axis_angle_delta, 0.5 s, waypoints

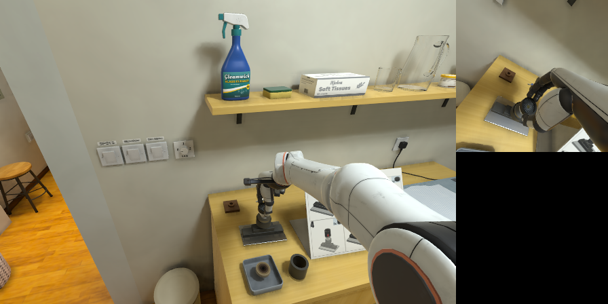R 652 160 1039, 0 0 -100, 97 24 0, 46, tips 22 33 177, 34 100 178, 9 100 178, -15 61 79, -31 59 72. Base. Camera 31 176 1599, 86 18 -48, 20 -98 0

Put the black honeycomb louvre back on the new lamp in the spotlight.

position: 0.0 0.0 0.0; gripper: 6.3; thumb: 0.0 -1.1 0.0; index: 0.0 1.2 0.0; middle: 0.0 1.2 0.0; ring: 0.0 -0.2 0.6; little: 0.1 -0.3 0.4
base: 0.0 0.0 0.0
